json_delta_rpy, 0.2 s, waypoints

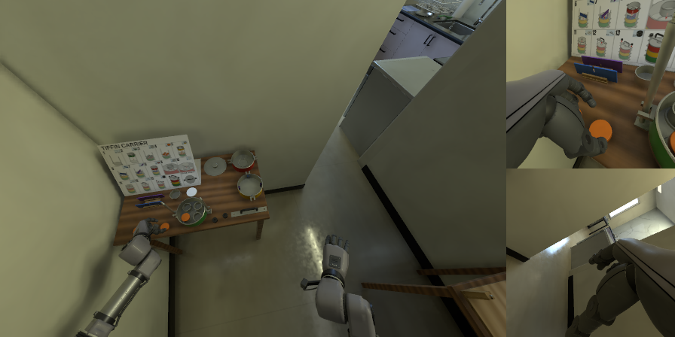R 362 -267 156, 25 -40 -88, 96 2 27, 96, tips 15 -12 123, 26 105 124, 5 106 125, -16 106 122, -40 102 103. L 333 495 57, 35 -16 -92, -34 -94 4, 32, tips 15 -14 124, 23 -79 126, 5 -44 75, -11 -40 66, -27 -38 60. Base. Head 12 58. Camera 228 14 886, 53 11 -84, 21 -98 0

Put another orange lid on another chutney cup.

{"right": {"position": {"x": -0.1, "y": 0.1, "z": 0.4}, "thumb": {"thumb_x": 0.0, "thumb_y": 0.1, "thumb_z": 0.0}}, "left": {"position": {"x": 0.9, "y": -0.2, "z": -35.8}, "rotation": {"roll": 0.4, "pitch": 0.3, "yaw": 0.1}, "grip": 0.34, "thumb": {"thumb_x": -0.2, "thumb_y": 0.9, "thumb_z": -0.1}, "index": {"index_x": 0.4, "index_y": 0.2, "index_z": 0.0}, "middle": {"middle_x": 0.0, "middle_y": 0.0, "middle_z": 0.3}, "ring": {"ring_x": 0.0, "ring_y": 0.1, "ring_z": 0.3}, "little": {"little_x": 0.0, "little_y": -0.1, "little_z": 0.2}}, "base": {"forward": 0.2, "left": 0.3, "turn_left": 0.0}}
